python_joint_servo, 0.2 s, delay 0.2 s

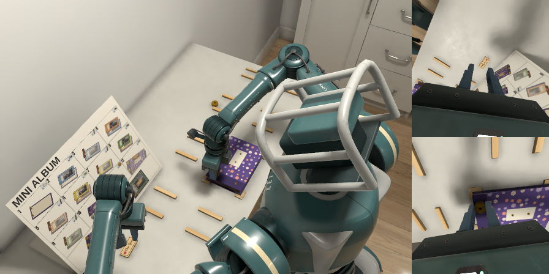R joints 97 20 -108 109 -88 73 -115, 374 -27 45, 0 0 -100, 41 -91 0, 24. L joints 116 81 -100 126 -77 101 0, 328 332 184, -1 0 -100, 73 68 0, 30. Torso joints 330. Base. Camera -154 524 1149, 46 -44 -77, -70 -71 0
right.servo_j([1.700, 0.342, -1.877, 1.910, -1.542, 1.280, -2.013])
right.gripper.move(0.024)
left.servo_j([2.032, 1.408, -1.743, 2.206, -1.337, 1.761, -0.004])
left.gripper.move(0.030)
torso.move(0.330)
base.move(0.000, 0.000, 0.000)

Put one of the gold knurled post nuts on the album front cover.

right.servo_j([1.707, 0.339, -1.889, 1.909, -1.538, 1.267, -1.107])
right.gripper.move(0.000)
left.servo_j([2.031, 1.408, -1.744, 2.206, -1.338, 1.760, -0.004])
